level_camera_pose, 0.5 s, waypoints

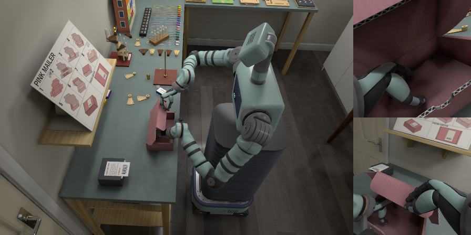R -29 1011 878, -3 86 -50, -100 -1 4, 1, tips 13 31 105, 18 46 106, 4 42 103. L -56 1175 816, -4 94 34, 100 6 -3, 53, tips 13 -7 105, 18 -73 105, 4 -74 106. Base. Camera 2042, 2 78 63, 100 -2 0
R493753469497586450400499504001t500500500i500500500m500500500 L486794454496594534600506497053t500500500i500500500m500500500 B500500500

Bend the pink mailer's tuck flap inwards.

R490747490499579438400503505003i499500500m499507503 L486797454496594534600505497056t493503499m498500500
